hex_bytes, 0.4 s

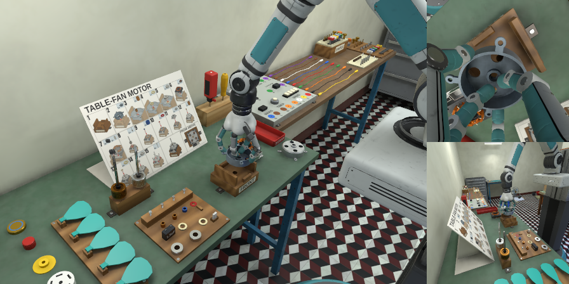R 108 642 885, 0 100 -1, -74 1 67, 78, tips 0 -57 148, 12 -4 147, 24 34 148, -25 35 148, -12 -4 147. Base. Camera 761, 2 57 82, 100 -4 0

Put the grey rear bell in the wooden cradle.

84781982A8027FD83299E800800800800800800800800800800800800800800800800800800
